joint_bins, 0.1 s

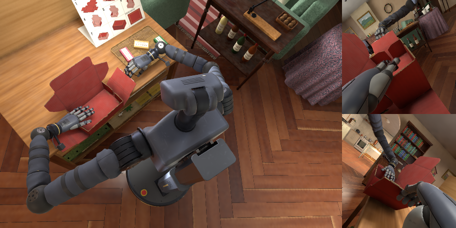R joints 49 36 -58 82 128 -63 -80, 501 -38 862, -8 58 -81, -11 80 58, 66, tips 15 6 124, 21 87 125, 4 87 125, -13 87 122, -27 90 109. L joints -1 77 -23 97 136 -57 -89, 388 335 791, 0 -34 -94, -31 89 -33, 29, tips 57 -103 75, 27 -143 97, 5 -150 106, -18 -145 97, -40 -123 84. Torso joints 644. Base. Camera -82 271 1917, 24 -32 -91, -52 -84 16

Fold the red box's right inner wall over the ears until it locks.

129 120 130 122 132 121 123 174 128 128 128 128 128 128 128 128 128 128 128 128 128 128 128 128 128 128 128 128 128 128 79 128 128 128 128 128 128 128 128 128 128 128 128 128 128 128 128 128 128 128
